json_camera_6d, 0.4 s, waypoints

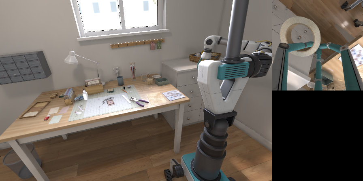R 627 -170 1203, 5 82 57, -91 27 -32, 6, tips 0 -18 197, 3 5 197, -1 5 196. Base. Camera 617, -8 -89 -45
{"arm": {"position": [0.627, -0.170, 1.203], "rotation": [0.419, 0.500, -0.758, -0.907, 0.273, -0.322], "gripper": 0.006, "thumb": [0.000, -0.018, 0.197], "index": [0.003, 0.005, 0.197], "middle": [-0.001, 0.005, 0.196]}, "base": [0.000, 0.000, 0.000]}

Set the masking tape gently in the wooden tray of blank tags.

{"arm": {"position": [0.627, -0.171, 1.202], "rotation": [0.419, 0.495, -0.761, -0.907, 0.273, -0.321], "gripper": 0.050, "thumb": [0.001, 0.029, 0.174], "index": [-0.021, -0.028, 0.176], "middle": [0.010, -0.028, 0.182]}, "base": [-0.010, 0.127, 0.006]}
